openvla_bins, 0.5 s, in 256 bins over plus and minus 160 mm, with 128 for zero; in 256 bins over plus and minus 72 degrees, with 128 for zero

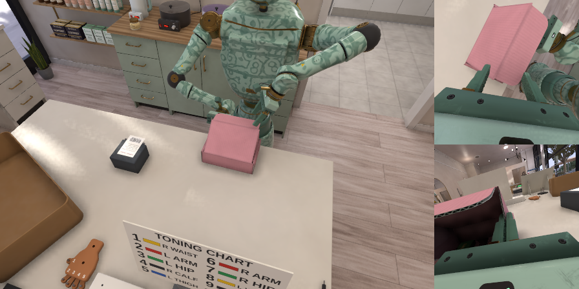R -22 -64 1166, -33 60 -73, -94 -21 25, 2. L 158 -112 1066, -45 61 65, 4 -71 70, 65. Base. Camera 938, -1 -65 -76

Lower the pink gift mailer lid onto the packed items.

128 128 128 128 128 128 0 53 126 153 144 162 131 158 128 128 128
